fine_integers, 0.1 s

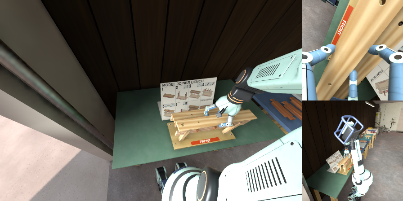R 246 -189 232, -1 0 -100, 100 -2 -1, 72, tips 0 -47 146, 37 22 146, -36 22 146. Base. Head -10 52. Camera 47 197 709, 61 -11 -79, -17 -99 0
24550,-18945,23223,-22334,-21982,121,7194,0,-4680,14640,3693,2172,14607,-3589,2234,14584,0,0,0,-1730,9059

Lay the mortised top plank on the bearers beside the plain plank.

24553,-18966,22408,-22321,-22016,191,5742,0,-3981,14557,3362,1709,14519,-3254,1787,14499,10,-1,0,-1730,9058
